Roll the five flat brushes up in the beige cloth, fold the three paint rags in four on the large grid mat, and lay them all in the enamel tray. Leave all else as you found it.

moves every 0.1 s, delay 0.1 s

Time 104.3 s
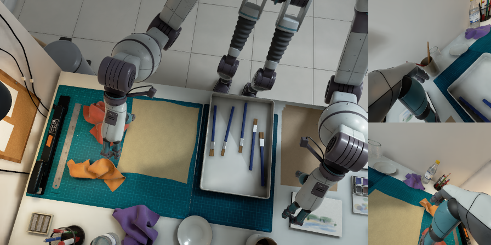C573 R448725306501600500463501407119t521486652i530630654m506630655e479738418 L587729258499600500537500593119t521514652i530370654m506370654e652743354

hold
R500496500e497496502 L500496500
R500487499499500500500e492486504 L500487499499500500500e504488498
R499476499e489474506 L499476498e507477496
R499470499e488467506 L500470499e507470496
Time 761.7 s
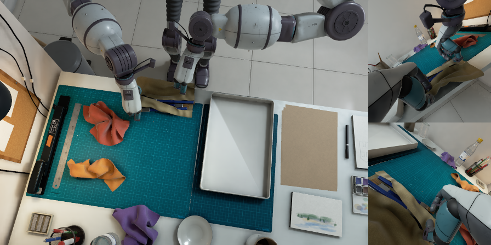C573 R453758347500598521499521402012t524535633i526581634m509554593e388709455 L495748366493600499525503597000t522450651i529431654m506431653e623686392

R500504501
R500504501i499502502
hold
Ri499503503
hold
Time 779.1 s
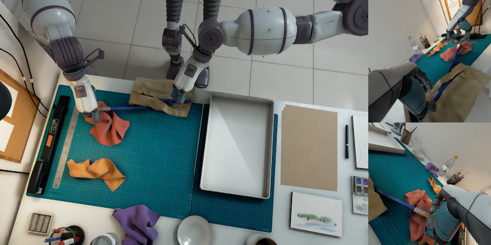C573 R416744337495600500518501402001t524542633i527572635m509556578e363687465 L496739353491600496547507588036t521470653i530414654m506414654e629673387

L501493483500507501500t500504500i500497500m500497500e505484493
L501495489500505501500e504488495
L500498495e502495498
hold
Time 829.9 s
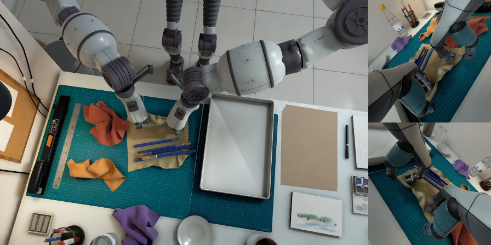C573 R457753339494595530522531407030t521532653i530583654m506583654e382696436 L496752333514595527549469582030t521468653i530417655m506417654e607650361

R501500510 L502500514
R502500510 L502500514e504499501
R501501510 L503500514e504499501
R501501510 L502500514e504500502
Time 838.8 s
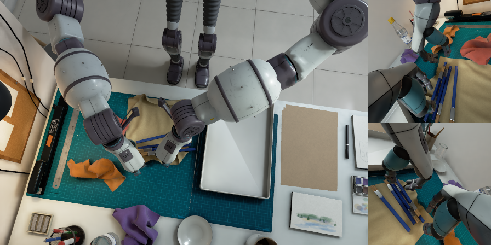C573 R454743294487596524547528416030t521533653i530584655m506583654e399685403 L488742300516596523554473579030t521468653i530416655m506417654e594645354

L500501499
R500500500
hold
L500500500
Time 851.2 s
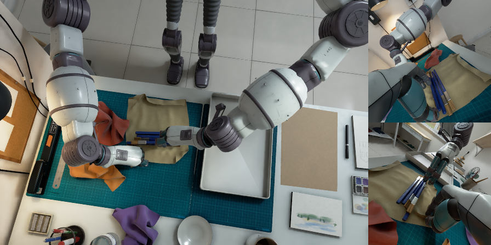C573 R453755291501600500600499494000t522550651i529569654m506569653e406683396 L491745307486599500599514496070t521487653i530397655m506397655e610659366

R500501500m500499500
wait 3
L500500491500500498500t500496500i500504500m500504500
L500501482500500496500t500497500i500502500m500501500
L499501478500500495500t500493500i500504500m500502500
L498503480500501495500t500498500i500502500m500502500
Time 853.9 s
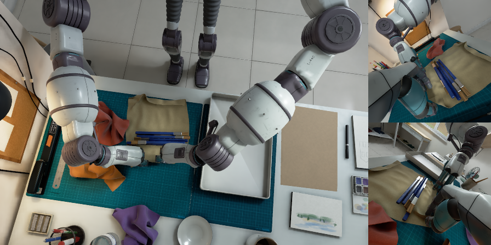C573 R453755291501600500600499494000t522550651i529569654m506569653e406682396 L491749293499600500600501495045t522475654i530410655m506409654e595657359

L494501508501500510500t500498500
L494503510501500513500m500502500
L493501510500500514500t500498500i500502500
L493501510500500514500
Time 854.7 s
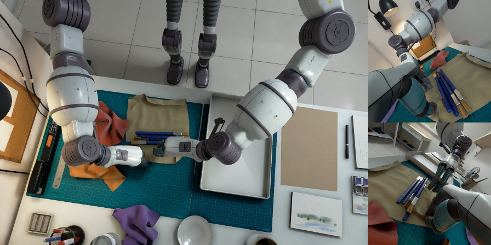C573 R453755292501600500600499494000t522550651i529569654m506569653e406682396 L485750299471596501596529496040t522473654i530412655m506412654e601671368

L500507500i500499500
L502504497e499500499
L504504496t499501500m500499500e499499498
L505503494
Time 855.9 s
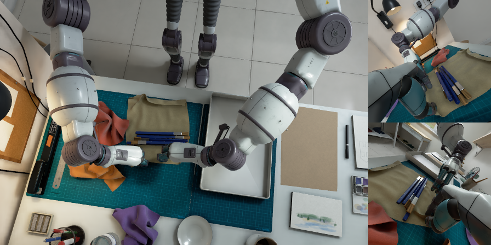C573 R453755292501600500600499494000t522550651i529569654m506569653e406683396 L489752294471596501596529496042t521473653i530410655m506410654e599672368

L507503493t498507501m500499500
L506503494
L506503494t498508501
L506504494
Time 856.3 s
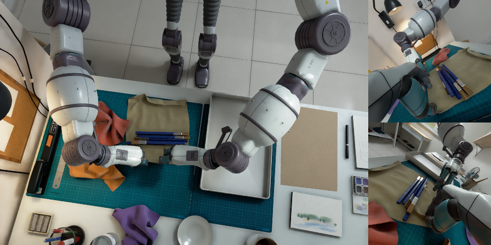C573 R453755292501600500600499494000t522550651i529569654m506569653e406683396 L490752292471596501596529496044t521474653i530409655m506409654e599672368

L507504494
L505503495t498509501
hold
Lt498509501
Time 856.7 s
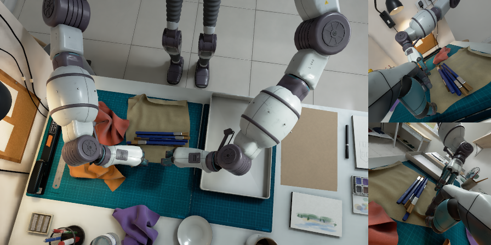C573 R453755292501600500600499494000t522550651i529569654m506569653e406683396 L492752290471596501596529496044t522474653i530409655m506409654e598672367

Lt498509500
hold
hold
L500504501499503495500t498509501i500499500m500499500
L498504502499506491500
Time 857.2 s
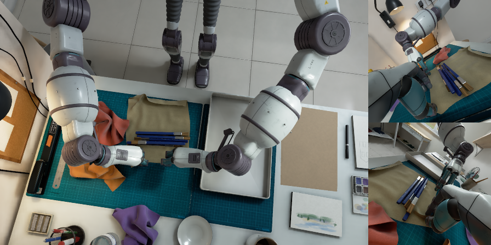C573 R453755292501600500600499494000t522550651i529570654m506569653e406683396 L492752290471596501596529496046t522476653i530409655m506409654e598672367

L496504503499508488500e486482486
L497504503499507488500e486482486
L499504502499504489500e489484488
L499504501499502490500t500504500
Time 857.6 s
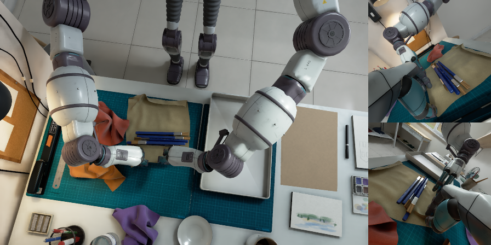C573 R453755292501600500600499494000t522550651i529570654m506569653e406683396 L491752291485599501598515487051t520480654i530408655m506408654e594666362

L498504500499500491500t501503500
L498503499499500492500t501498500i500501500m500502500
L499502499499500495500t502497499i500503499m500501500
L499502500t501492499i500505499m500502500
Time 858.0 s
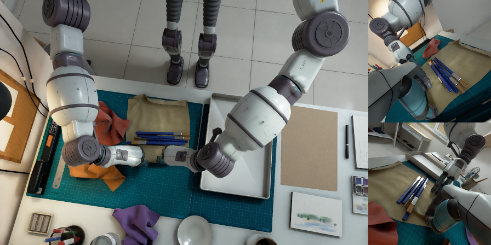C573 R453755292501600500600499494000t522550651i529569654m506569653e406683396 L491754291499600500599501485052t520481654i530409655m506408654e590661359

L499501500t501488498i500508498m500503499
Lt501488498i500509499m500504499
Lt501490499i500508499m500504499
L498500500i500505500m500504500
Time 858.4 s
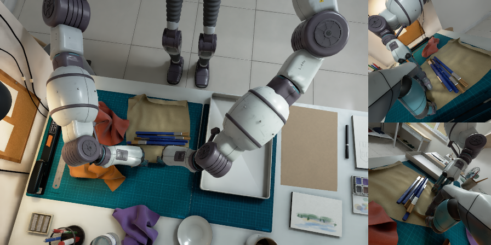C573 R453755292501600500600499494000t522550651i529569654m506569653e406683396 L491754291500600500599500485035t522470652i530416653m506412654e589661359

Lt500495500i500504500m500504500
Lt500495500i500504500m500504500
Lt500495499i500504499m500504499
Lt500495499i500504499m500504500
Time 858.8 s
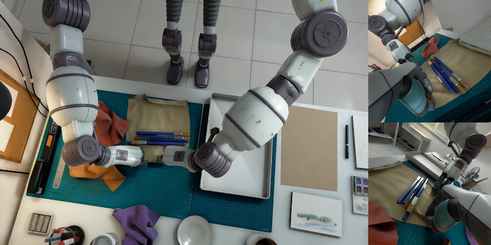C573 R453755291501600500600499494000t522550651i529569654m506569653e406682396 L491754291500600499599500485023t522463652i530422653m506417654e589661359

Lt500496499i500504500m500504500
Li500503500
L499501500t500497500i500503500m500503500
Lt500497500i500503500m500503500
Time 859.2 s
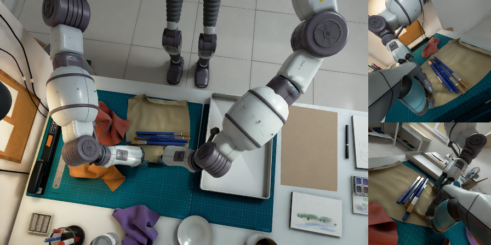C573 R453755291501600500600499494000t522550651i529569654m506569653e406682396 L491754291500600499599500485013t523458651i530427653m506421653e589661359

Lt500497500i500503500
L500500501t500497500i500503500m500503500
Lt500497499i500503499m500503499
L499500500t500497499i500503499
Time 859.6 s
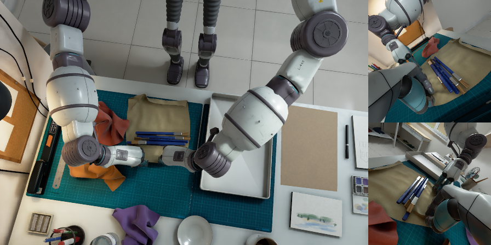C573 R453755291501600500600499494000t522550651i529569654m506569653e406682396 L490754291500600500599500485007t523455651i530430653m506424653e589661359

Lt500497500m500503500
Li500502500
hold
Lt500497499i500502500m500502500
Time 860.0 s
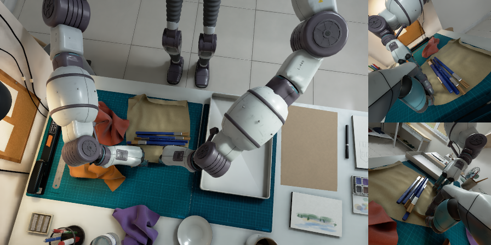C573 R453755291501600500600499494000t522550651i529569654m506569653e406682396 L490754291500600500599500485001t523452650i530433652m506427653e589661359

Li500503500m500502500
hold
Lt500497500m500502500
Li500503499
hold
Lt500496499i500504499m500502500
hold
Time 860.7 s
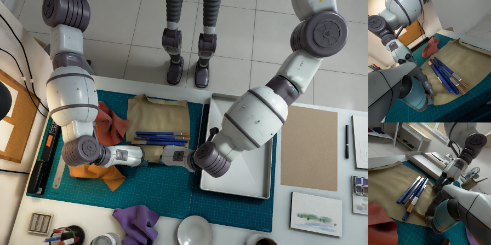C573 R453755292501600500600499494000t522550651i529569654m506569653e406682396 L490754291500600500599500485000t522450651i530435653m506432653e589661359

Lt500496499i500505499
Lt500495499m500501500
hold
Li499505498m500502499
Lt501494498i499506498
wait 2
R500498500500501499500 L500498498501500502500
R499495499500502498500 L501495496501500503500
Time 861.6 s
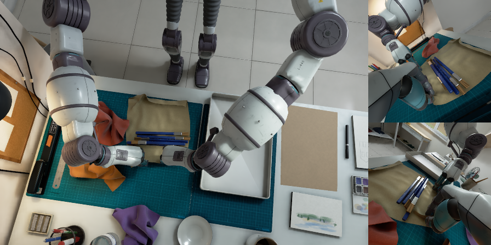C573 R453755292501600500600499494000t522550651i529569654m506569653e406682396 L490754291500600500599500485000t521449651i530435654m506435652e589661359

R499494499500502497500 L502494495501500504500
R499493499500502496500 L501494495500500503500
R500496499500502497500 L501497496500499503500
R499498498500502498500 L500499496t500503502i500501501m500499502
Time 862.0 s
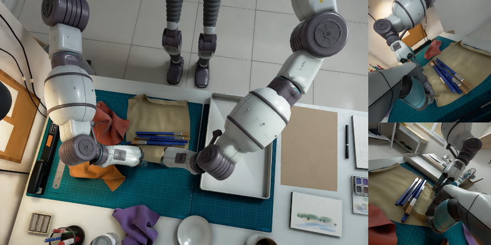C573 R453753291505600500600495491000t522550651i529569654m506569653e405683397 L490752289495600501599505485000t521449651i530435654m506435652e589662359

R500499498500502498500 L501500495501499501500t500501502i500503501m500501502
R500499497499502499500 L500499495500499501500i500501501
R500499497499502499500 L501499495500499502500t501500500i500501499m500499500
R500499498500502499500 L501499496t501494498i500504498m500501499
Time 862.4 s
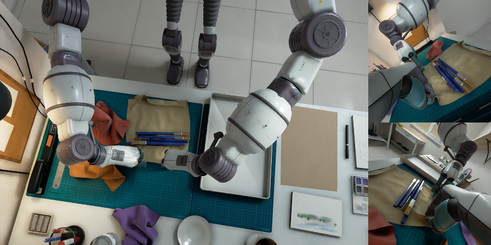C573 R453752291507600500599493489000t522550651i529569654m506569653e404683398 L491751288494600501599507486000t520451653i530436655m506435654e589662359

R500499499500502499500 L501499497t502489497i500507497m500503499
Lt501496499i500502499m500502500
L500501499
hold
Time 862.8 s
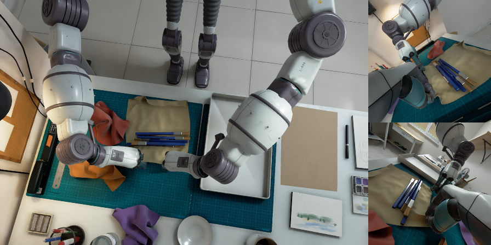C573 R453752290508600499599492486000t522550651i529569654m506569653e404684398 L491751286492600501599508487000t521449653i530436655m506437654e588663359

hold
hold
L500500500
hold
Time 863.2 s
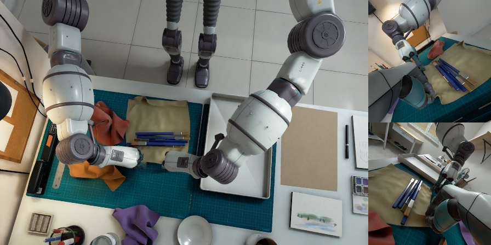C573 R453752290508600499599492486000t522550651i529569654m506569653e404684398 L491751286492600501599508487000t521450653i530435655m506436654e588663359

hold
hold
Lt501498499i500502499
hold
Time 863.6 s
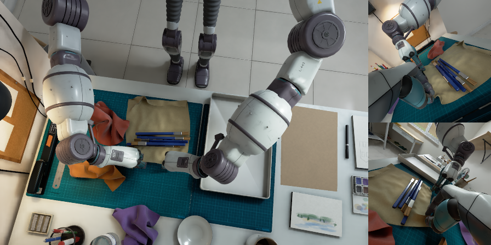C573 R453752290508600499599492486000t522550651i529569654m506569653e404684398 L491751286492600501599508487000t521450653i530435655m506436654e588663359

hold
hold
hold
hold
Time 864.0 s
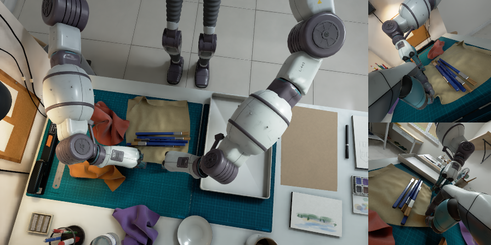C573 R453752290508600499599492486000t522550651i529569654m506569653e404684398 L491751286492600501599508487000t521450652i530435654m506436654e588663359

hold
hold
hold
hold
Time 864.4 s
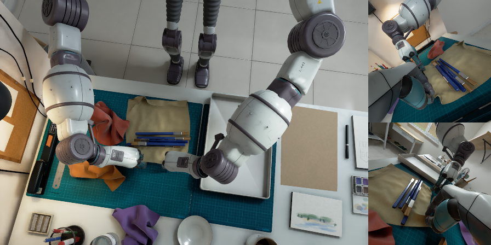C573 R453752290508600499599492486000t522550651i529569654m506569653e404684398 L491751286492600501599508487000t521450652i530435654m506436654e588663359

hold
hold
hold
hold
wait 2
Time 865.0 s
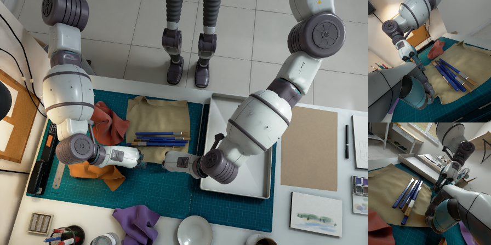C573 R453752290508600499599492486000t522550651i529569654m506569653e404684398 L491751286492600501599508487000t521450652i530435654m506436654e588663359

hold
hold
hold
hold
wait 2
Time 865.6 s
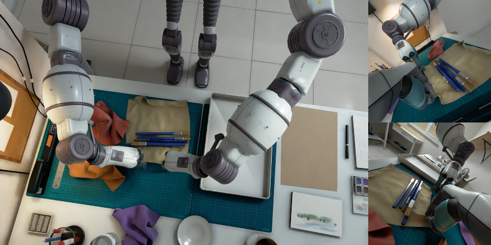C573 R453752290508600499599492486000t522550651i529569654m506569653e404684398 L491751286492600501599508487000t521450652i530435654m506436654e588663359

hold
hold
hold
hold
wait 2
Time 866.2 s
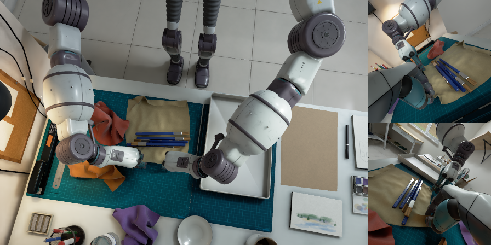C573 R453752290508600499599492486000t522550651i529569654m506569653e404684398 L491751286492600501599508487000t521450652i530435654m506436654e588663359

Lt501497500i500503499
L500500501t501498500i500502499m500499500
L499499504500499499500t501501500i500498500m500496500
L498499506500498498500t501503500i499496500m500495500
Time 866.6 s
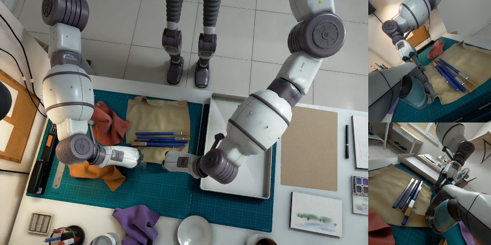C573 R453752290508600499599492486000t522550651i529569654m506569653e404684398 L491751286492600501599508487000t521450653i530435654m506436654e588663359

L497498506500498498500t501508501i500491501m500491501
L497499506500498498500t500504500i500496500m500496500
L497499506500498499500t500505500i500495500m500495500
L498499506500498499500t500502500i500499500m500498500
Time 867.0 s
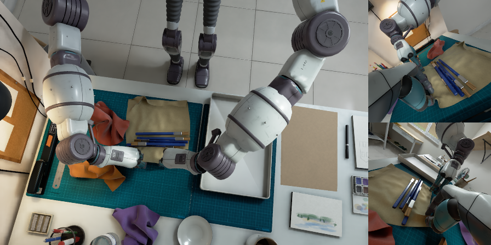C573 R453752290508600499599492486000t522550651i529569654m506569653e404684398 L490750289495600500599505490006t521455653i530428655m506428654e590661359

L498499505500498498500t500505500i500495500m500495500
L498499505500498498500t500503500i500497500m500498500
L498499506500498498500t500506500i500495500m500495500
L499500505t500502500i500498500m500498500
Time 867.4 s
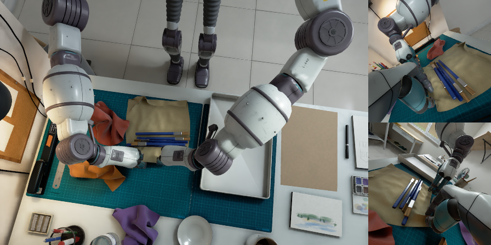C573 R453752290508600499599492486000t522550651i529569654m506569653e404684398 L489750291497600500600503493015t521459653i530424655m506424654e592660359

L499501504500499499500t500505500i500496500m500495500
L500502503500498499500t500502500i500498500m500498500
L500503503t500505500i500495500m500495500
L500502503500499499500t500502500i500497500m500498500
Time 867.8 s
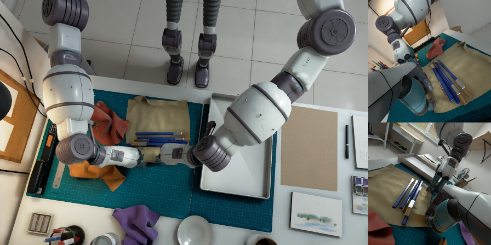C573 R453752290508600499599492486000t522550651i529569654m506569653e404684398 L489751293499600500600501496023t521464653i530420655m506420654e593659359

L500503504500499499500t500505500i500495500m500495500
L500503502t500507500i500493500m500493500
L500505501500499500500t500510500i500490500m500490500
L500506500t500510500i500490500m500491500
